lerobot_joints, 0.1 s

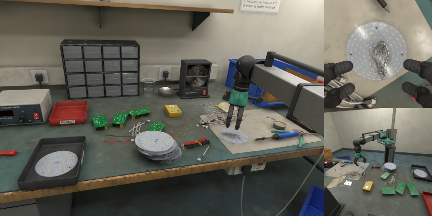R joints -36 201 195 0 -90 -152, 757 519 67, 0 0 -100, -99 -14 0, 68, tips 18 -42 140, 18 43 140, -18 43 140, -18 -43 140. Torso joints 743. Camera -85 409 496, 79 43 -43, 50 -86 5
{"j1.pos": -36.3, "j2.pos": 201.2, "j3.pos": 195.5, "j4.pos": 0.1, "j5.pos": -90.0, "j6.pos": -152.0, "grip.pos": 54, "thumb_x.pos": 18.3, "thumb_y.pos": -41.6, "thumb_z.pos": 139.6, "index_x.pos": 18.4, "index_y.pos": 42.9, "index_z.pos": 139.9, "middle_x.pos": -18.4, "middle_y.pos": 42.8, "middle_z.pos": 139.9, "ring_x.pos": -18.4, "ring_y.pos": -43.1, "ring_z.pos": 140.0, "t1.pos": 743.3}

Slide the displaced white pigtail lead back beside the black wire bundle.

{"j1.pos": -36.3, "j2.pos": 201.1, "j3.pos": 195.5, "j4.pos": 0.1, "j5.pos": -90.0, "j6.pos": -152.0, "grip.pos": 99, "thumb_x.pos": 18.3, "thumb_y.pos": -70.4, "thumb_z.pos": 147.3, "index_x.pos": 18.4, "index_y.pos": 72.9, "index_z.pos": 146.4, "middle_x.pos": -18.4, "middle_y.pos": 72.8, "middle_z.pos": 146.4, "ring_x.pos": -18.4, "ring_y.pos": -73.1, "ring_z.pos": 146.5, "t1.pos": 743.4}
